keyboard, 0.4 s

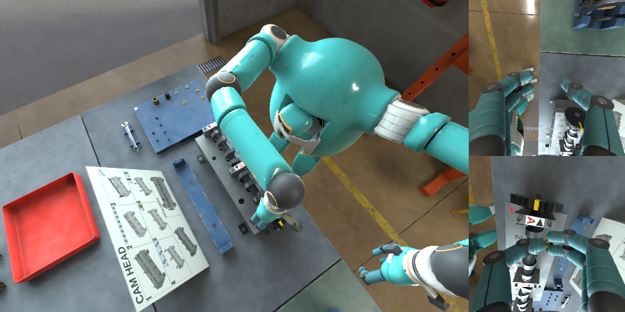R 87 639 101, -4 100 -3, -69 -5 -72, 2, tips 0 -11 129, 12 8 131, -12 8 131. L 341 594 -28, 2 100 0, -85 1 -53, 42, tips 0 31 145, 12 -29 146, -12 -29 147. Base. Camera 822, -1 91 41, 100 1 0

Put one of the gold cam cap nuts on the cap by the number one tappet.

R> d6 f19 s10 x2
